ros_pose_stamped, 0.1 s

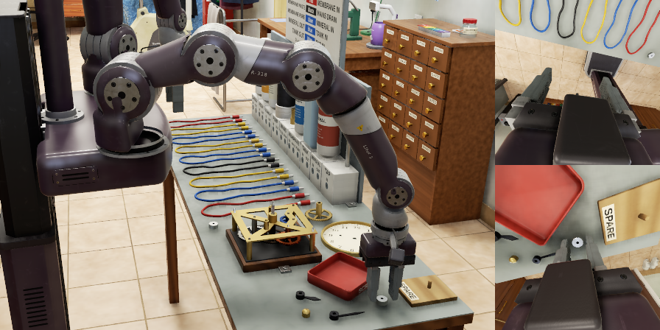R 509 -351 28, 0 0 -100, 98 -18 0, 32. L 238 355 235, 0 0 -100, -1 -100 0, 94. Base. Camera -47 -1241 711, 27 88 -38, 96 -29 1
right_pose: {position: {x: 0.5089, y: -0.3510, z: 0.0279}, orientation: {x: 0.767, y: 0.642, z: 0.000, w: 0.001}}
right_gripper: {position: 0.0323}
left_pose: {position: {x: 0.2379, y: 0.3546, z: 0.2353}, orientation: {x: 1.000, y: -0.004, z: -0.002, w: 0.002}}
left_gripper: {position: 0.0940}
base: {forward: 0.0000, left: 0.0000, turn_left: 0.000}

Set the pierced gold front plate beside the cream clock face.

right_pose: {position: {x: 0.4999, y: -0.3334, z: 0.0513}, orientation: {x: 0.796, y: 0.606, z: -0.001, w: -0.002}}
left_pose: {position: {x: 0.2377, y: 0.3546, z: 0.2353}, orientation: {x: 1.000, y: -0.004, z: -0.002, w: 0.003}}
base: {forward: 0.0000, left: 0.0002, turn_left: 0.000}
